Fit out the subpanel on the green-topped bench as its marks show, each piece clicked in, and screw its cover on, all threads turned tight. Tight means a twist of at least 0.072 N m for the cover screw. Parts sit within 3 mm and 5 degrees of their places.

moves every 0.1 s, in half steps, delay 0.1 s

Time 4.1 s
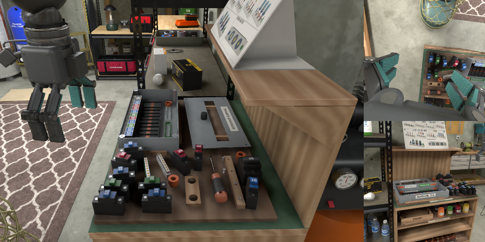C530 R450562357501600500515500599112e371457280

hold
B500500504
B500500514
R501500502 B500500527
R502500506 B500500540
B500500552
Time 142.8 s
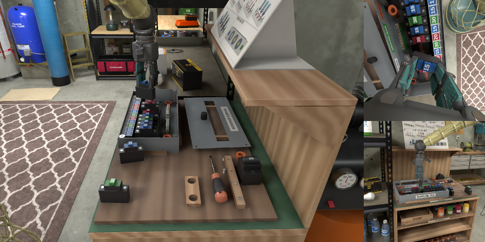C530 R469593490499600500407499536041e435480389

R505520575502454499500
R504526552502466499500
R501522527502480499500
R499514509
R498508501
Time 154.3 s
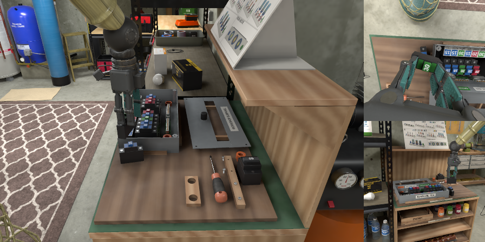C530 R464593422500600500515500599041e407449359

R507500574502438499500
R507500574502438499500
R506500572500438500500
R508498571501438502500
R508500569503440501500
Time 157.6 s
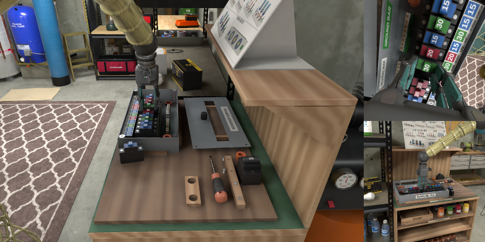C530 R470614480501600500400501498041e445489383

R500512500
hold
hold
hold
R500508500
R500516500
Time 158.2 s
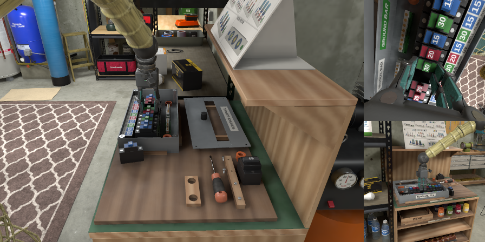C530 R470616480501600500400501498041e446491384

R500524500
R500530500
R500534500
hold
R500526500
R499516498
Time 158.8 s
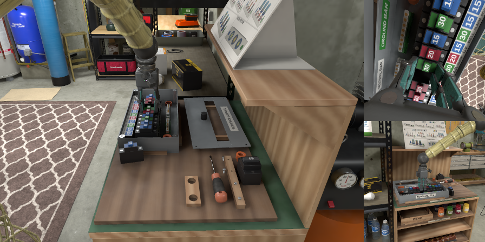C530 R470616480501600500400501498041e446491384

R499506498
R500500500
R500496500
hold
hold
R500496500500500500510
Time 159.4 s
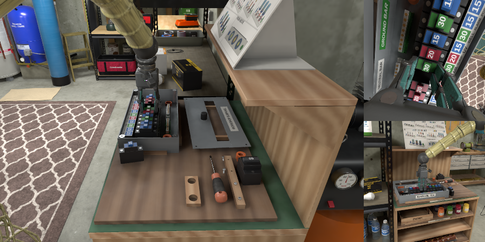C530 R470616480501600500400501498041e445491384

R500496500500500500507
hold
hold
hold
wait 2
R498488501
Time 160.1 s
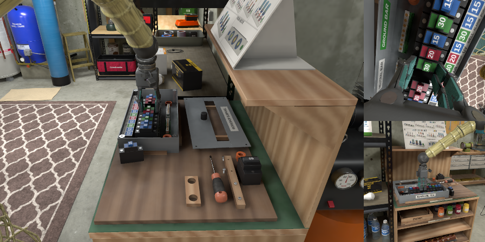C530 R470615480501600500400501498048e445490384

R502474499500498500500
R512462492501492497500e501488474
R527458480501486496500
R552466460499472492500
R572478447498460488500
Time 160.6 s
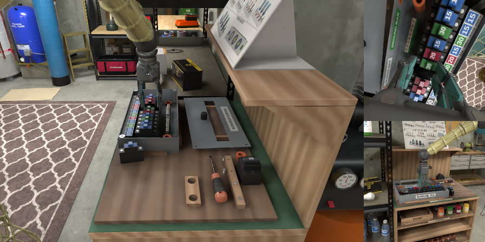C530 R473608478502600501400502492048e445488379

R586490438497454484500e519506440
R588496437494452483492e522512441
R590500436494452483500
R588500437492452484500
R587500435490452482500
